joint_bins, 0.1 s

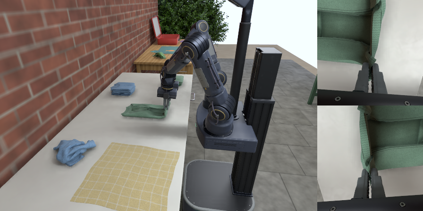R joints -15 23 16 119 -34 51 -36, 362 -80 877, 7 1 -100, 100 0 7, 4. L joints -20 27 16 116 -34 52 -31, 362 44 876, 7 0 -100, -100 0 -7, 5. Torso joints 430. Base. Camera 196 1135 1457, 17 -87 -46, -98 -18 -3

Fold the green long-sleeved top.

129 129 129 119 131 135 122 7 130 129 129 119 132 136 121 5 128 128 128 128
